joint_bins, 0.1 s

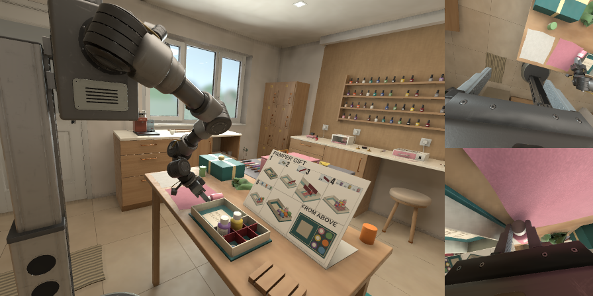R joints 67 -9 -137 89 -73 -58 39, 451 -81 28, 63 -13 -77, 20 98 0, 27. L joints -19 138 24 112 -67 40 139, 429 428 528, 0 0 -100, 0 -100 0, 110. Torso joints 913. Base. Camera -28 -772 466, 60 76 -22, 79 -60 8

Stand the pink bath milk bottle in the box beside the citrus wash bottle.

129 129 130 130 125 127 129 1 128 128 128 128 128 128 128 255 128 128 128 128
